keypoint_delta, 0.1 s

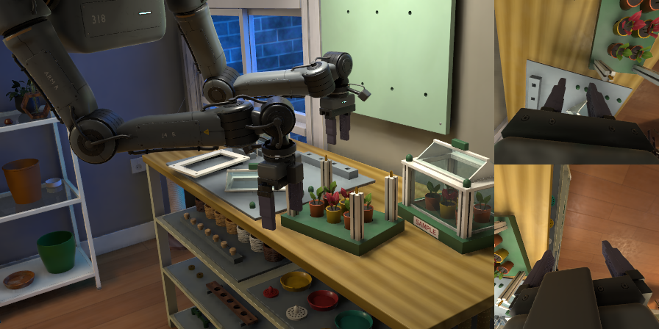R 40 467 1039, 0 100 0, -59 0 -81, 94. L 228 448 1497, 0 100 0, -80 0 -60, 41. Base. Camera 643, -2 32 95, 100 7 0

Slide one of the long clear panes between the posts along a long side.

R500500500 L488502547511500510487500491 B500500500
